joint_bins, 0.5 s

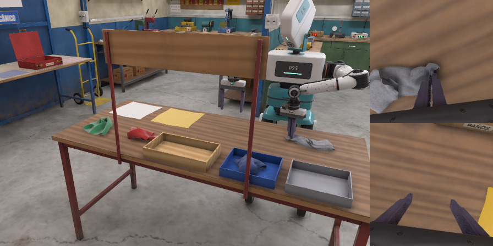R joints 95 59 -83 107 96 -100 51, 433 -286 953, 0 0 -100, -4 -100 0, 102. L joints 96 18 -108 109 88 -77 70, 379 50 817, 3 6 -100, -34 -94 -7, 5. Torso joints 313. Base. Camera 1971 86 1523, -85 -36 -39, -39 92 0

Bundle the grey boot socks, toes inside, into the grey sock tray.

128 128 128 128 128 128 128 203 130 131 131 129 132 127 126 0 128 128 128 128
